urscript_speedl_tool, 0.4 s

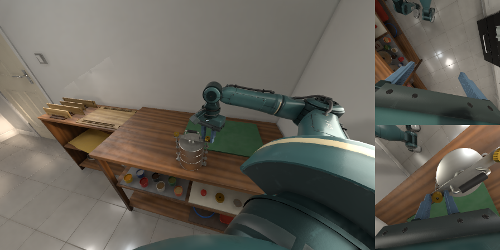R 90 370 413, 1 100 -1, -80 1 60, 32. L -464 220 5, 0 100 0, -79 0 -62, 110. Base. Head -38 36. Camera 554, 0 59 81, 100 0 0

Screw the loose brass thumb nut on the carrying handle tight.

speedl(in_tool([0.000, 0.000, 0.000, -0.01, 0.00, -1.98]), a=5) # right
rq_move(182) # right
speedl(in_tool([0.000, 0.000, 0.000, 0.00, 0.00, 0.00]), a=5) # left
rq_move(0) # left
set_base([0.000, 0.000, 0.000])
set_head([0.00, 0.00])
